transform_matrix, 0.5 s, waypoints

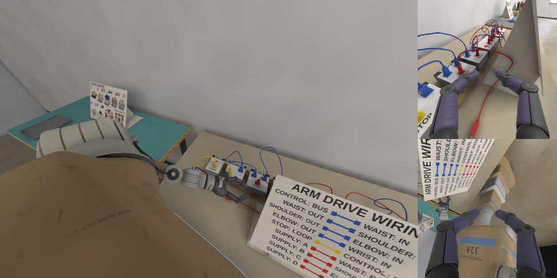R 315 -298 1280, -20 36 -91, -57 -80 -19, 28, tips 0 -23 146, 0 22 146. L 358 174 966, 68 -65 -33, -67 -74 8, 28, tips 0 23 146, 0 -22 147. Base. Head 50 44. Camera 66 63 1526, 46 56 -69, 77 -64 0
right matrix: 0.798 -0.568 -0.202 0.315 -0.479 -0.800 0.361 -0.298 -0.367 -0.191 -0.910 1.280; gripper: 0.028; thumb: 0.000 -0.023 0.146; index: 0.000 0.022 0.146
left matrix: 0.296 -0.666 0.685 0.358 -0.166 -0.742 -0.650 0.174 0.941 0.078 -0.330 0.966; gripper: 0.028; thumb: 0.000 0.023 0.146; index: 0.000 -0.022 0.147
base: 0.000 0.000 0.000
head: 0.874 0.759

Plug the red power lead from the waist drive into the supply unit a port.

right matrix: 0.797 -0.568 -0.203 0.315 -0.479 -0.801 0.360 -0.298 -0.367 -0.190 -0.910 1.280
left matrix: 0.448 -0.880 0.154 0.345 -0.264 -0.295 -0.918 0.163 0.854 0.371 -0.365 0.956
head: 0.871 0.760
